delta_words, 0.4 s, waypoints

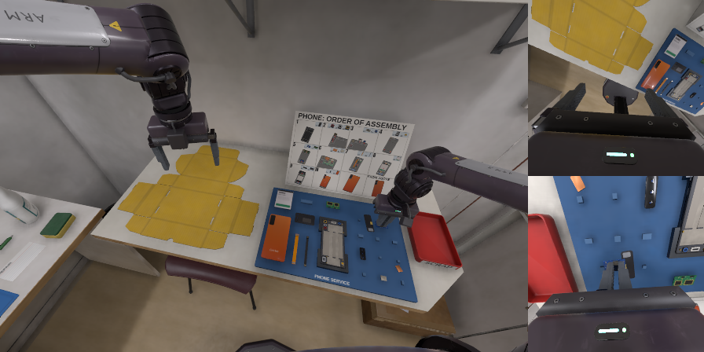R 403 653 381, -1 100 0, -98 -1 20, 8. L -177 365 380, 0 100 0, 99 0 13, 110. Base. Camera 704, 0 74 67, 100 0 0

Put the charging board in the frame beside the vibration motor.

R left 119 up 4 near 76 tipaway 0 close 3 L right 0 tipaway 0 B500500500
